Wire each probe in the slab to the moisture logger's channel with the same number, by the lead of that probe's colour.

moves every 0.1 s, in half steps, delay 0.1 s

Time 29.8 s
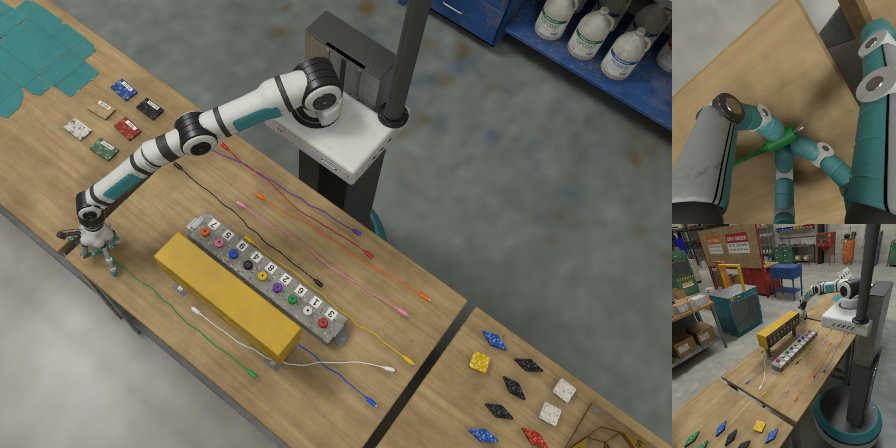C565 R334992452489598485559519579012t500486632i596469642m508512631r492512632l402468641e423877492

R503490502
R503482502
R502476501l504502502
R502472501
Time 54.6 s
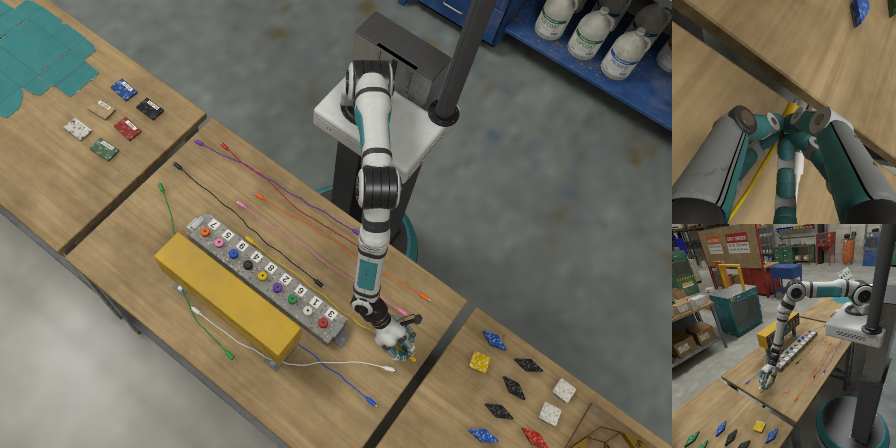C565 R577977369556572459425521437007t500488645i510496644m507509644r495511645l490495645e541837433

R502436501496498500500
R509410496489494503500
R520398489484488504500
R536398477478482506500
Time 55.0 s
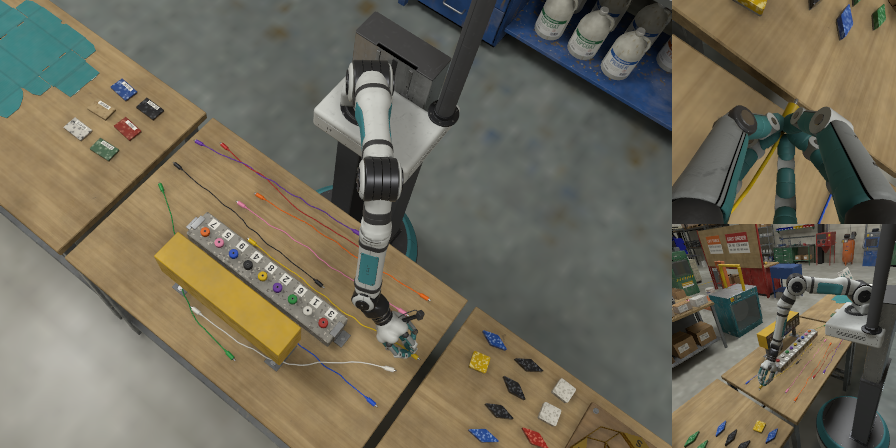C565 R577966368556571457427518434007t500488645i510496644m507508644r495511645l490495645e541827435

R549404468473480507500
R555408462470478508500
R557410462468478507500
R557408462466478506500
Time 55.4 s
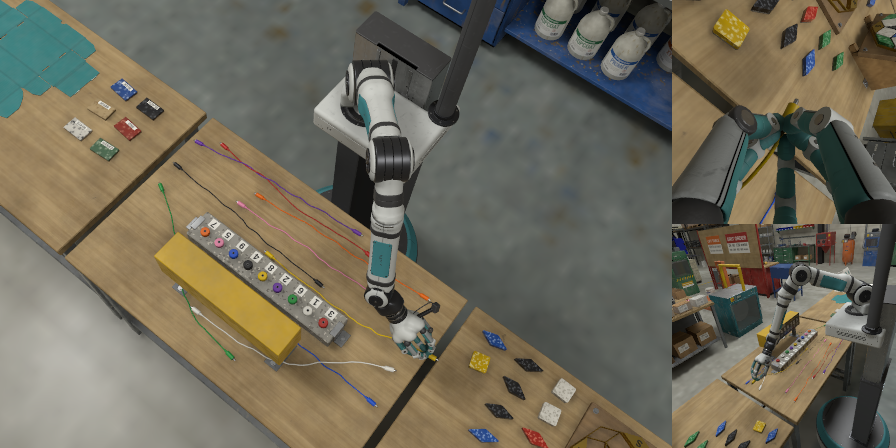C565 R587945361559565453436501423007t500488645i510496644m507508644r495511645l490495645e546815440

R556408463465478508500
R555408465464478509500
R557408471464478509500
R562408478464478509500
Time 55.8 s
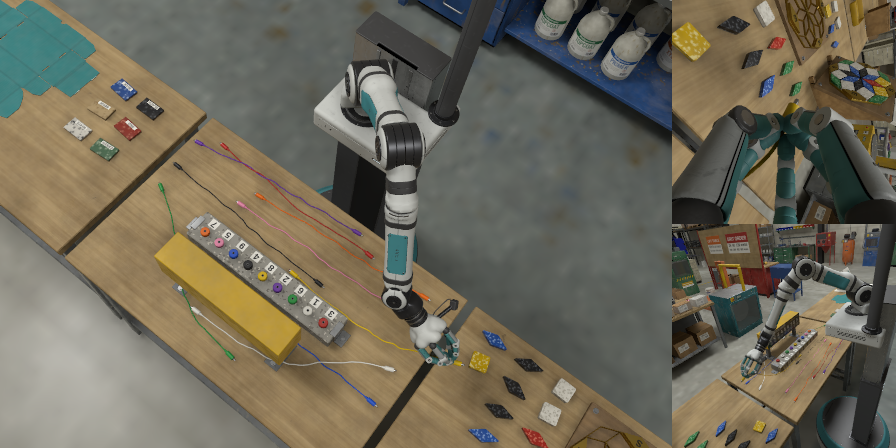C565 R599926353563557447450478416007t500488645i510496644m507508644r495511645l490495645e550807445

R567408488464476509500
R571412502464476509500
R573416515464476509500
R574426536469476510500
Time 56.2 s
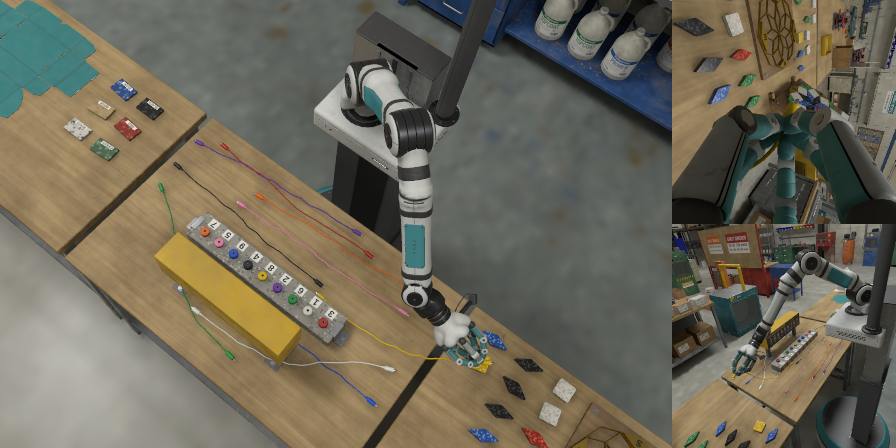C565 R613907349569547445467453418007t500488645i510496644m507508644r495511645l490495645e555801450

R574438555472474512500
R570454574474474513500
R564470589476474514500
R556484598480474514500
